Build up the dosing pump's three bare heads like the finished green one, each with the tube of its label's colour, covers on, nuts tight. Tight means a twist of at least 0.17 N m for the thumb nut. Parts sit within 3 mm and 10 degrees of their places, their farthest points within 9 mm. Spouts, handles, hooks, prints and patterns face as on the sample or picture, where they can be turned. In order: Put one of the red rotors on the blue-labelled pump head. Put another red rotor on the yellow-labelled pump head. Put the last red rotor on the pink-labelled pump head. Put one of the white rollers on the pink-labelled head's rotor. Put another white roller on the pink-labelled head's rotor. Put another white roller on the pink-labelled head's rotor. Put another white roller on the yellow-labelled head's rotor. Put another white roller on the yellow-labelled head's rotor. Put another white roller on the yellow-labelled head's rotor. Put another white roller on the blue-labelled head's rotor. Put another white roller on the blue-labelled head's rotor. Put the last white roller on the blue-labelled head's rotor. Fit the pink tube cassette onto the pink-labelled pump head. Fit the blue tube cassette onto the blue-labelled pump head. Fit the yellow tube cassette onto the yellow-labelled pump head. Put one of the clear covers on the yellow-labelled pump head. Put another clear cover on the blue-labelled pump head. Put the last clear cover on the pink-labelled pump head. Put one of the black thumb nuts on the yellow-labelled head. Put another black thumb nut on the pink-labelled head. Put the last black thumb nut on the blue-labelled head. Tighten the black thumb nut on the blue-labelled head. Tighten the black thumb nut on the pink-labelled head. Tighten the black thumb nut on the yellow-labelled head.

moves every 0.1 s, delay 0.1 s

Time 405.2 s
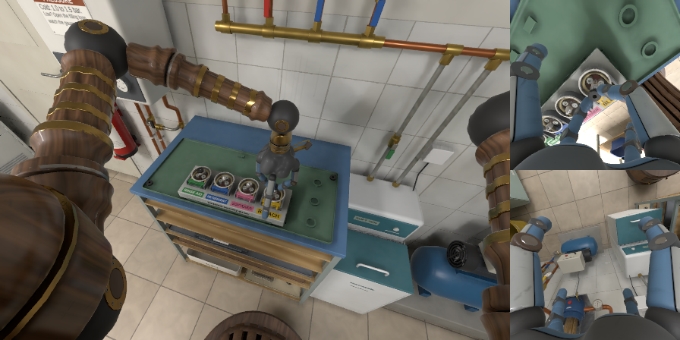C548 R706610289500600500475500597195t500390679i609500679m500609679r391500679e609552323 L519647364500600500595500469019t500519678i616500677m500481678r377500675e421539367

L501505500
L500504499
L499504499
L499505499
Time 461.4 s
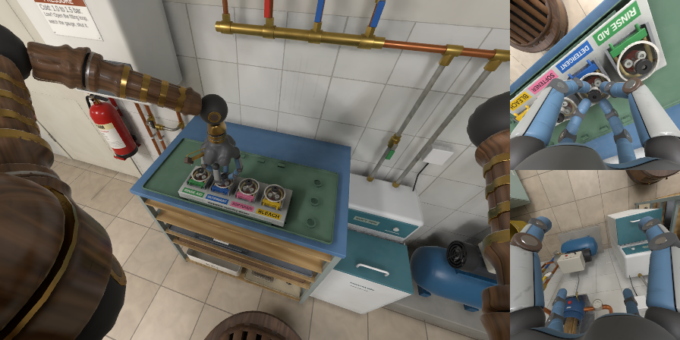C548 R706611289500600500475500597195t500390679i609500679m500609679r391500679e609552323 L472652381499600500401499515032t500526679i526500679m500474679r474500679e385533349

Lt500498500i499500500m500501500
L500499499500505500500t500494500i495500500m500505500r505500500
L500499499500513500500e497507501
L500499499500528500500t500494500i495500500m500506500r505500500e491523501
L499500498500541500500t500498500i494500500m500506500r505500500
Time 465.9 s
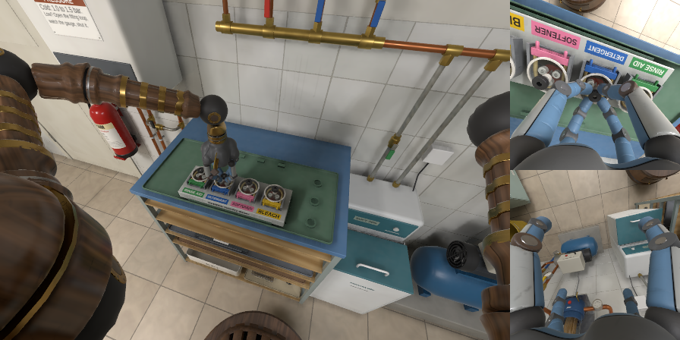C548 R706611289500600500475500597195t500390679i609500679m500609679r391500679e609552323 L472652381500600500433500426021t500520679i521500679m500479679r479499678e380544348

L499499499500454500500t500505499i505500500m500495500r495500500
L499499499500453500500t500506499m500496500r495501500e499506501
L499500499501453500500t500504500
L500500499501453500500t500501500
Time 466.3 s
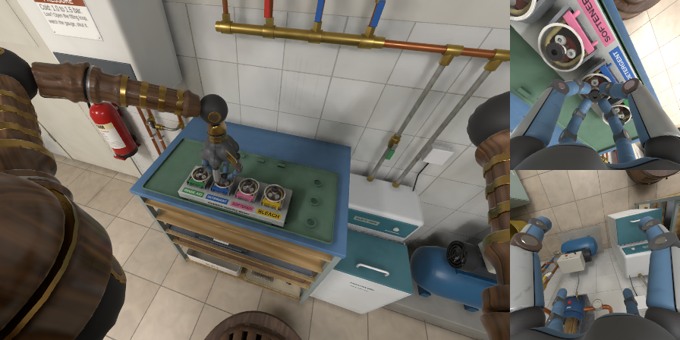C548 R706611289500600500475500597195t500390679i609500679m500609679r391500679e609552323 L472652381499600500493500400030t500525678i524500678m500476679r476500678e380544348

L500499499500454499500
L500499499500454499500r500500501
L500499499500453500500
L500499499500453500500
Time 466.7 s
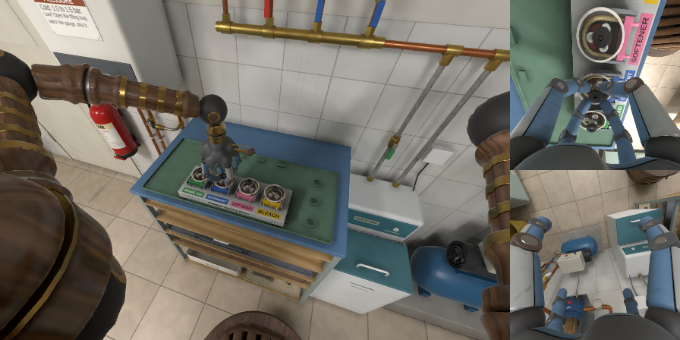C548 R706611289500600500475500597195t500390679i609500679m500609679r391500679e609552323 L472652381500600500559500420032t500526679i526500679m500475679r474500678e380544348

L500499499501454500500
L499499499501454500500
L499499499500454500500
L499500499500454500500
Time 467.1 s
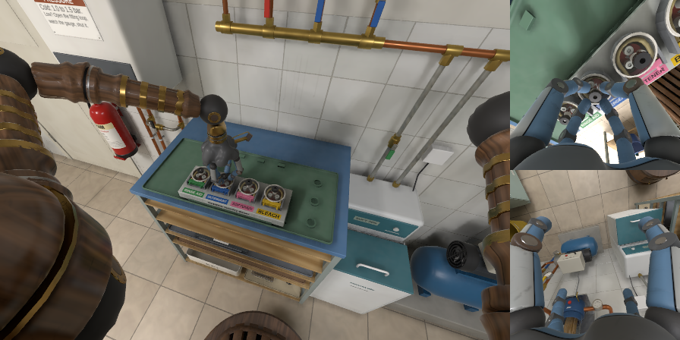C548 R706611289500600500475500597195t500390679i609500679m500609679r391500679e609552323 L472652381500600500597500478032t500526679i526500679m500475679r474500679e380543348

L500500499500453500500
L500499498500453500500
L500499498501454500500
L500499499501454500500
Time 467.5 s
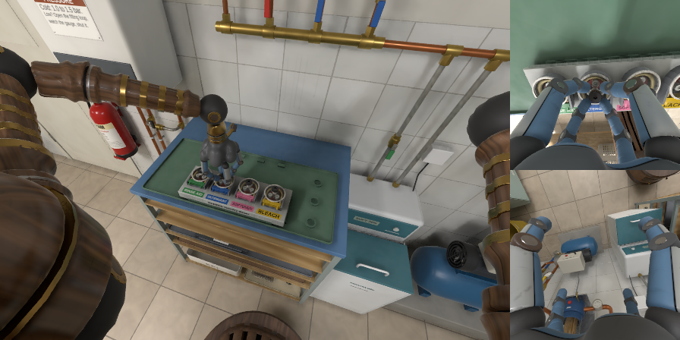C548 R706611289500600500475500597195t500390679i609500679m500609679r391500679e609552323 L472652381500600500589500546032t500526679i526500679m500475679r474500679e380543348

L500499499500453500500
L500499499500453500500
L500500499500454500500
L500500499500454500500
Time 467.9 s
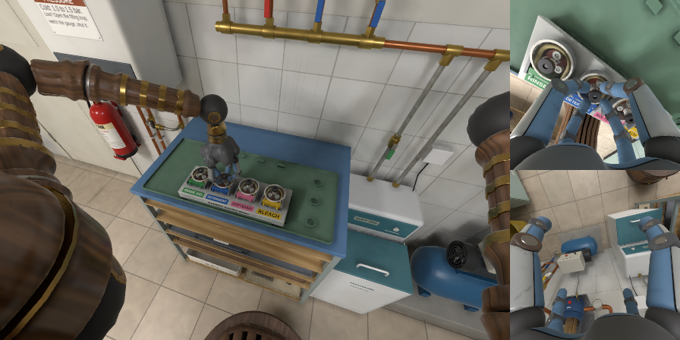C548 R706611289500600500475500597195t500390679i609500679m500609679r391500679e609552323 L472652381500600500537500593032t500526679i526500679m500475679r474500679e381542348

L499499499500454500500
L499499499501453500500
L500499499501453500500
L500499499500454500500
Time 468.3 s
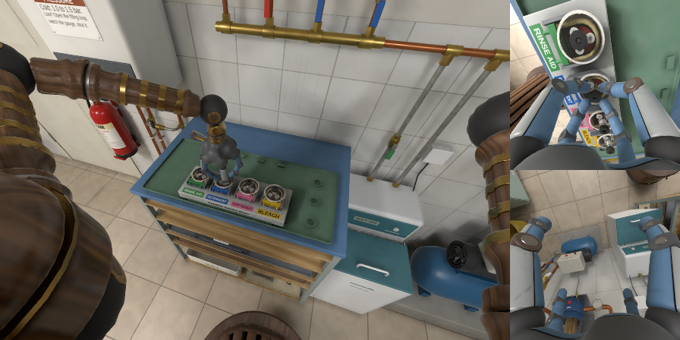C548 R706611289500600500475500597195t500390679i609500679m500609679r391500679e609552323 L472652381500600500468500595032t500526679i526500679m500475679r474500679e381540348

L500499499500454500500
L500499499500453500500
L500499499500453500500
L500499499500458500500
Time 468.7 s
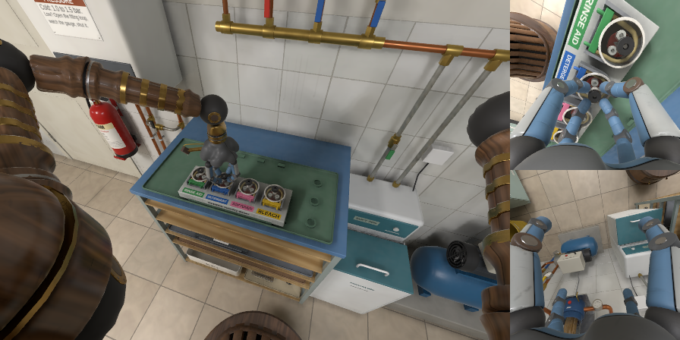C548 R706611289500600500475500597195t500390679i609500679m500609679r391500679e609552323 L472652381499600500414499551032t500526679i526500679m500475679r474500679e382539349

L500500499500476500500
L499500499500492500500
hold
hold
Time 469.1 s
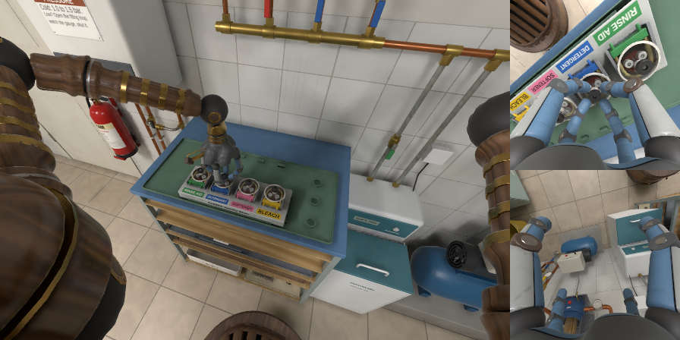C548 R706611289500600500475500597195t500390679i609500679m500609679r391500679e609552323 L472652381499600500401499514032t500526679i526500679m500475679r474500679e382539349

L500499499500506500500t500497500i497500500m500503500r504500500
L500499499500514500500t500496500i495500500m500504500r505500500
L500499499500528500500t500496500m500505500r506500499
L500499499500541500500t500496500i495500500m500505500r506500499
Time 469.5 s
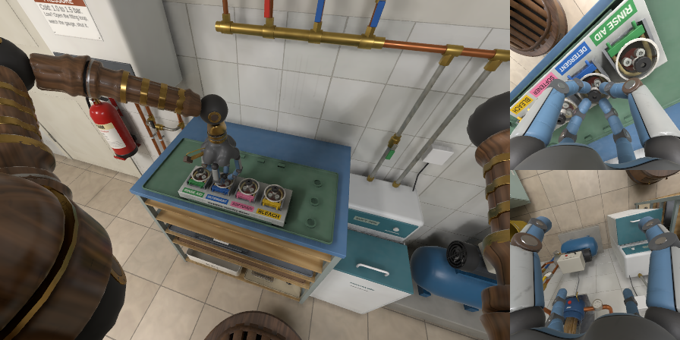C548 R706611289500600500475500597195t500390679i609500679m500609679r391500679e609552323 L472652381499600500403499524028t500524679i524500679m500477679r476500679e382539349

L500500499500547500500t500496500i495500500m500505500r505500500
L499500499500548500500t500496500i498500500m500505500r505500500
L499499499500548500500t500498499i496500498m501504498r503499498
L499500499500548500500t500492495i486501492m501514492r513499492
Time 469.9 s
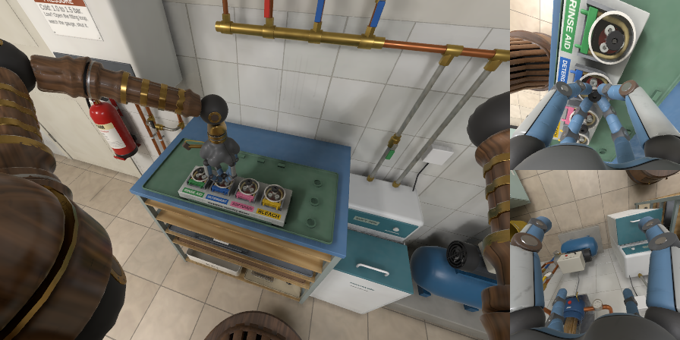C548 R706611289500600500475500597195t500390679i609500679m500609679r391500679e609552323 L472652381499600500438500579020t500520679i521499680m499480680r481501680e382540349

L499500499500548500500t500486491i477501486m501523485r522499486
L499499499500548500500t500483490i474501483m501526483r526499483
L499499499500548500500t500484491i475501484
L499499499500548500500i475501485r525499484
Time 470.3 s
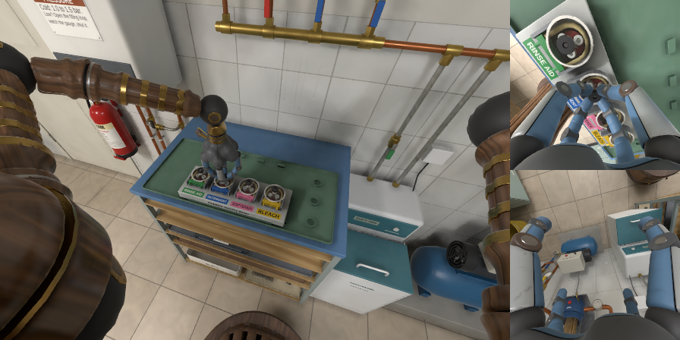C548 R706611289500600500475500597195t500390679i609500679m500609679r391500679e609552323 L472652381499600500506500600017t500518678i519499678m499482678r482501678e381541349

L499498499500548500500
L499498499500548500500
L500499499500548500500
L500499499500547500500
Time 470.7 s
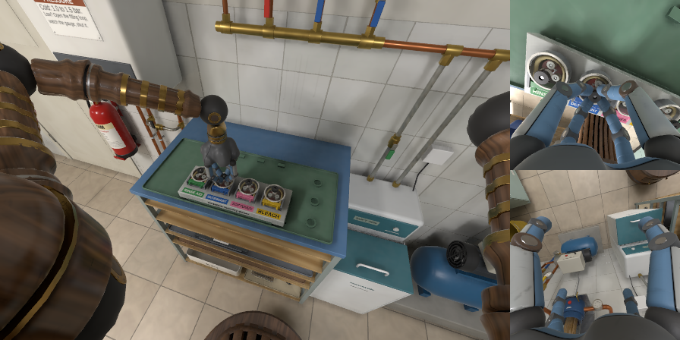C548 R706611289500600500475500597195t500390679i609500679m500609679r391500679e609552323 L472652380499600500571500570017t500518678i518500678m499482678r482501678e381541348

L499498499500547500500
L499499500500548500500
L500499500500548500500
L500498499500548500500
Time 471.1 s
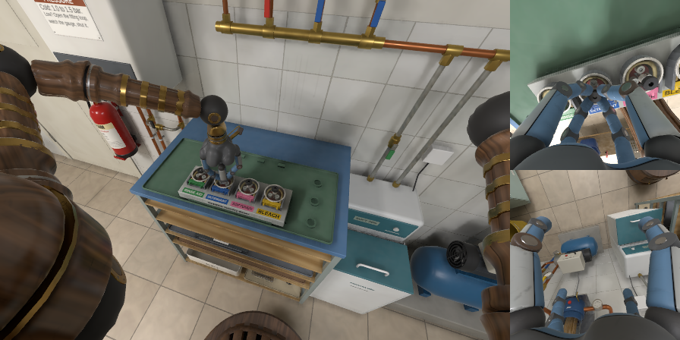C548 R706611289500600500475500597195t500390679i609500679m500609679r391500679e609552323 L472653381499600500600501506017t500518678i518500678m499482678r482501678e381542348

L500499499500548500500
L500499499500548500500
L500498499500548500500e499507501
L500499499500548500500
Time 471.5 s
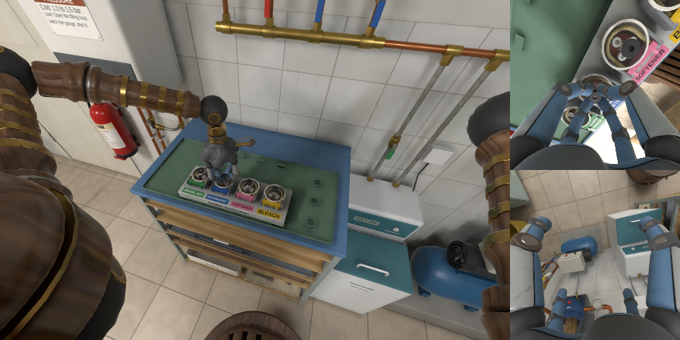C548 R706611289500600500475500597195t500390679i609500679m500609679r391500679e609552323 L472653381500600500579501438017t500518678i518500678m499482678r482501678e380543348

L500499499500548500500
L500499499500548500500
L500499499500548501500i476502485m502524485r525498484
L500499499500548501500
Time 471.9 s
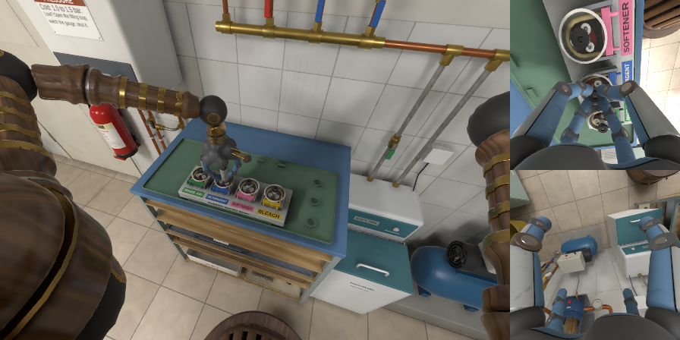C548 R706610289500600500475500597195t500390679i609500679m500609679r391500679e609552323 L472653381500600500517500402017t500518678i518500678m499482678r482501678e380544348

L500499499500548500500
L500499499500548500500
L500499499500548500500
L500499499500543501500
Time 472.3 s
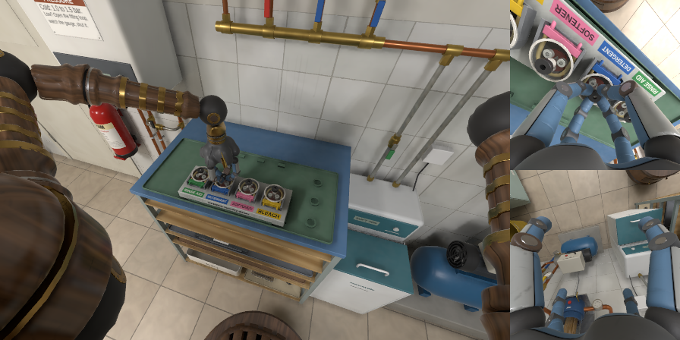C548 R706611289500600500475500597195t500390679i609500679m500609679r391500679e609552323 L472653381500600500448500415017t500518678i519500678m500482678r482500678e380544348

L500499499500525501500
L500498499500508500500
hold
L500499499500500500500
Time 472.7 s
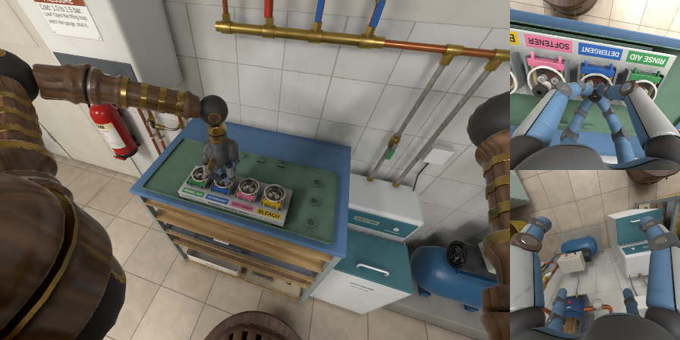C548 R706611289500600500475500597195t500390679i609500679m500609679r391500679e609552323 L472653381500600500418500443017t500518678i519500678m500482678r482500678e380544348

hold
L500498499500499500500t500489494i482500490m501518490r518499490
L500499499500497500500t500497498i495500497m500505497r505500497
L500499499501493500500t500501500i501500500m500499500r499500500
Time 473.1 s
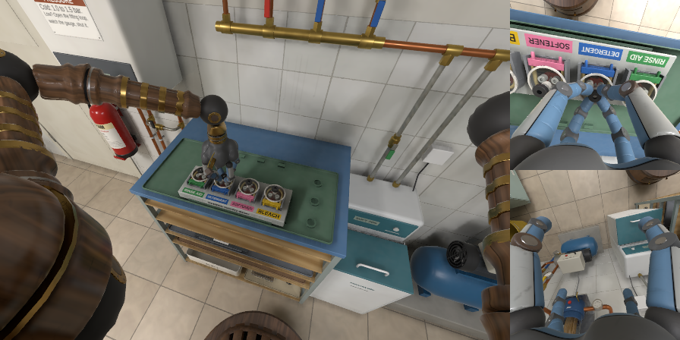C548 R706611289500600500475500597195t500390679i609500679m500609679r391500679e609552323 L472653381500600500419500442017t500519678i519500678m500482678r482500678e380544348

L500499499501484500500t500501500i501500500m500499500r499500500
L500499499500475500500t500501500i501500500m500498500r498500500
L500499499500465500500t500502499i502500499m500498499r498500499
L499499499500457500500t500504499i504499499m499496499r496500499
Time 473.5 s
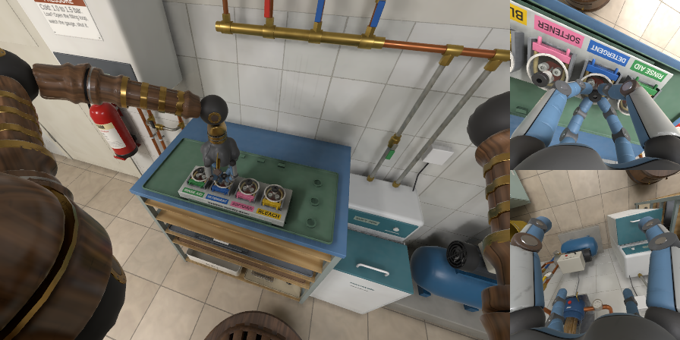C548 R706611289500600500475500597195t500390679i609500679m500609679r391500679e609552323 L472652381499600500439500421022t500521679i521501679m500479679r479500679e380544349

L499499499500453500500
L499499499501453500500t500502500
L500500499501453500500t500501501i502500501m500498501r498500501
L500500498500453499500i501500501
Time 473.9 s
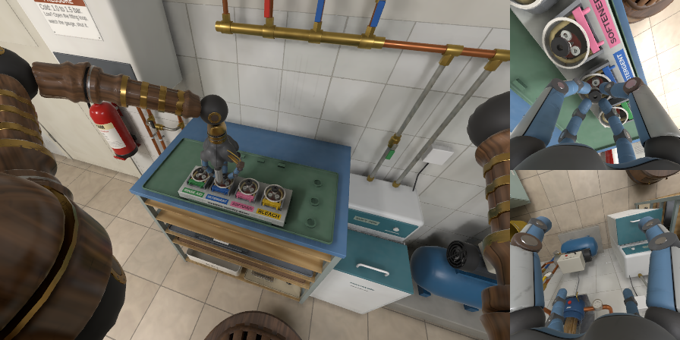C548 R706611289500600500475500597195t500390679i609500679m500609679r391500679e609552323 L472652381499600500504500400029t500525678i525500678m499476678r476500678e380543348

L500499498500453499500
L499499499500453500500e502503502
L499499499500454500500m501499500r499500500
L500499499501454500500
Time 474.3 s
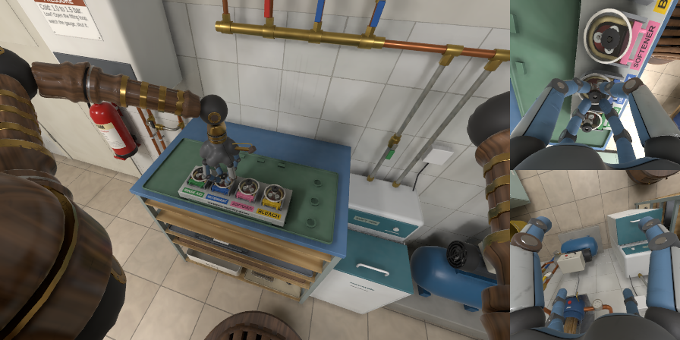C548 R706611289500600500475500597195t500390679i609500679m500609679r391500679e609552323 L472652381500600500569500427031t500525678i526500679m499475679r475500679e380543348

L500499499501453500500
L500500499500453500500
L499500499500453500500
L500499499500453500500
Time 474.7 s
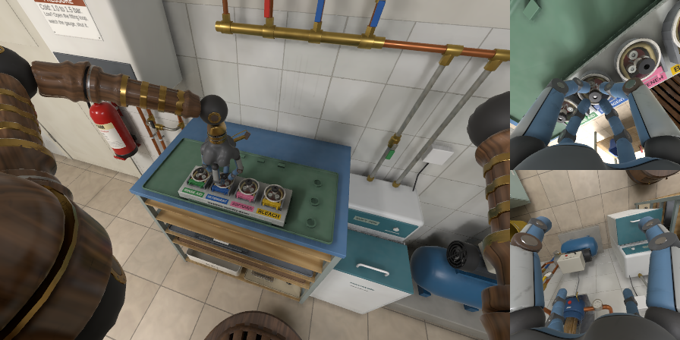C548 R706611289500600500475500597195t500390679i609500679m500609679r391500679e609552323 L472652381499600500599501489032t500525679i526500679m500474679r474500678e380543348

L500499499501453500500
L500499499501453500500
L500499499500453500500e501504502
L500499499500454500500
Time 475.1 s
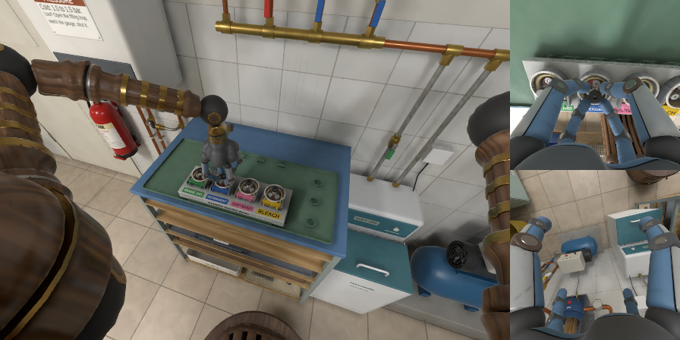C548 R706611289500600500475500597195t500390679i609500679m500609679r391500679e609552323 L472652381499600500582500557032t500525679i526500679m500474679r474500678e381542349

L499500499501454500500
L499500499501453500500
L500499499500453500500
L500499499500453500500
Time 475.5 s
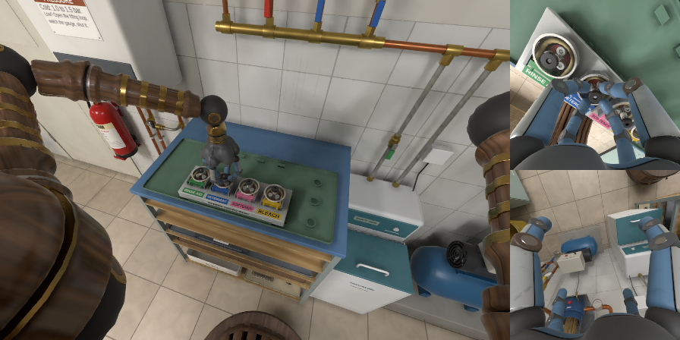C548 R706611289500600500475500597195t500390679i609500679m500609679r391500679e609552323 L472653381499600500525500597032t500525679i526500679m500474679r474500678e381542348

L500499499500453500500
L500499499501453500500
L500499499501455500500
L500499498500469500500
